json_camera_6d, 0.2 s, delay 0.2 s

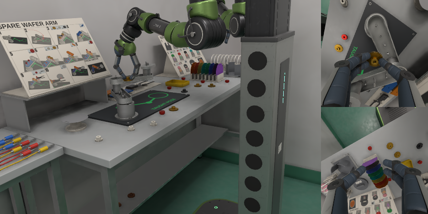R 340 -362 1653, 6 95 30, -83 22 -52, 39, tips 0 -29 145, 12 28 146, -12 28 147. L -136 -132 1261, 7 95 30, -98 1 20, 19, tips 0 18 146, 12 -18 147, -12 -19 147. Base. Camera 403, -6 -95 -30
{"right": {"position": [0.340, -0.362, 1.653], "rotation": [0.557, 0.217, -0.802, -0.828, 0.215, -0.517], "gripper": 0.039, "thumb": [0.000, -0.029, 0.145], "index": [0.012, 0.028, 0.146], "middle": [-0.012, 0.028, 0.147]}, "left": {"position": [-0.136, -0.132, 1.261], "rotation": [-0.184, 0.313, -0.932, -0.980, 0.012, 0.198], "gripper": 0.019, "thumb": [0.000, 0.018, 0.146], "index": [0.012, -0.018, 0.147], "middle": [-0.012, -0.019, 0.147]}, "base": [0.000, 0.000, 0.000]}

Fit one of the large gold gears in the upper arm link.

{"right": {"position": [0.340, -0.362, 1.653], "rotation": [0.557, 0.216, -0.802, -0.828, 0.215, -0.517], "gripper": 0.039, "thumb": [0.000, -0.029, 0.145], "index": [0.012, 0.028, 0.146], "middle": [-0.012, 0.028, 0.147]}, "left": {"position": [-0.178, -0.102, 1.276], "rotation": [-0.078, 0.302, -0.950, -0.995, 0.035, 0.093], "gripper": 0.005, "thumb": [0.000, 0.001, 0.138], "index": [0.012, -0.003, 0.141], "middle": [-0.012, -0.003, 0.141]}, "base": [0.000, 0.000, 0.000]}
